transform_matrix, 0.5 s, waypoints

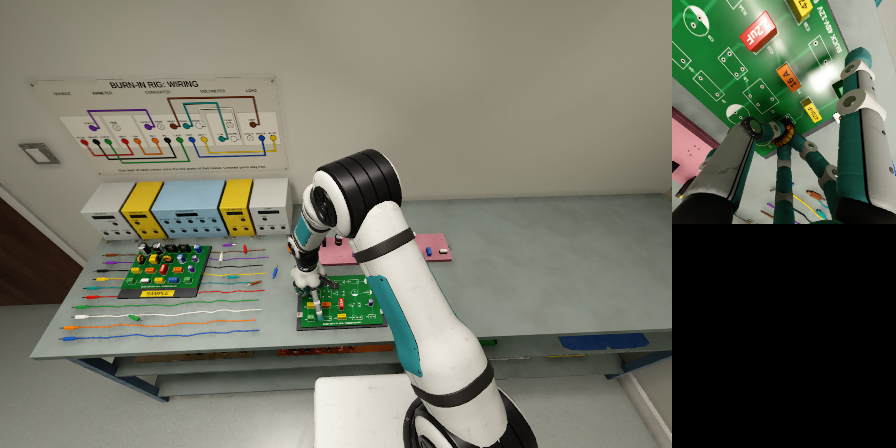R 500 249 50, 0 0 -100, 0 100 0, 9, tips 0 -13 146, 99 -32 140, 7 10 146, -7 10 146, -89 -29 145. Base. Camera 21 186 921, 66 -3 -75, -4 -100 0
matrix: -1.000 0.000 -0.001 0.500 0.001 1.000 -0.002 0.249 0.001 -0.002 -1.000 0.050; gripper: 0.009; thumb: 0.000 -0.013 0.146; index: 0.099 -0.032 0.140; middle: 0.007 0.010 0.146; ring: -0.007 0.010 0.146; little: -0.089 -0.029 0.145
base: 0.000 0.000 0.000

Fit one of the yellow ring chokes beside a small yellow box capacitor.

matrix: -1.000 0.000 0.000 0.500 0.000 1.000 0.000 0.249 0.000 0.000 -1.000 0.041; gripper: 0.000; thumb: 0.000 -0.007 0.143; index: 0.100 -0.033 0.140; middle: 0.006 0.006 0.144; ring: -0.006 0.005 0.144
